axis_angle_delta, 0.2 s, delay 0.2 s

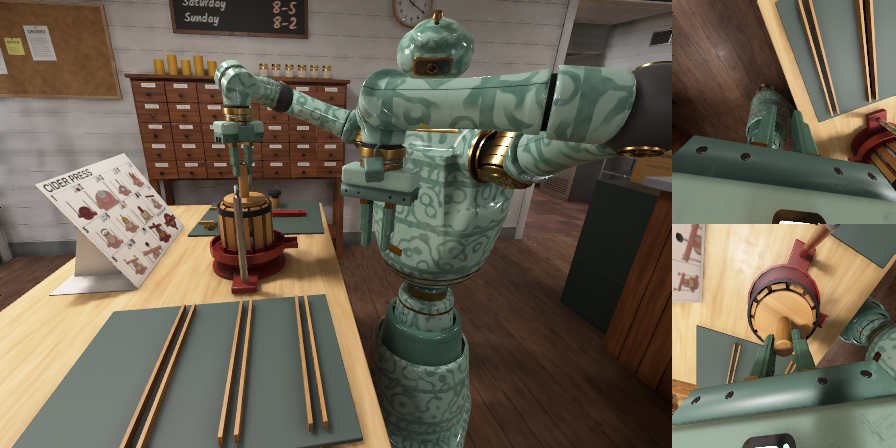R 505 -205 267, 0 0 -100, -97 -22 0, 23. L 417 242 228, 0 0 -100, 53 -85 0, 22. Base. Camera 726 628 442, -48 -80 -36, -86 51 2

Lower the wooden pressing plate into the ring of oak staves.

right position: 0.0 0.0 -0.9; gripper: 0.0
left position: 0.0 0.0 0.0
base: 0.0 0.0 0.0
